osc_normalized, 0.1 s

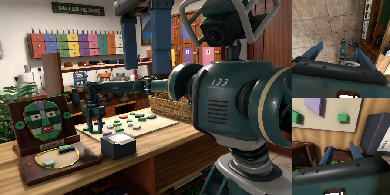R 386 -518 82, 0 -1 -100, -60 80 -1, 51. L 409 252 423, 0 0 -100, 0 -100 0, 110. Base. Camera 528 572 438, -35 -92 -19, -93 36 -5

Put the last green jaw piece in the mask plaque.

[-0.123, -0.051, 0.001, -0.006, 0.002, 0.046, 0.07, 0.000, 0.000, 0.000, 0.000, 0.000, 0.000, -1.00, 0.000, 0.000, 0.000]
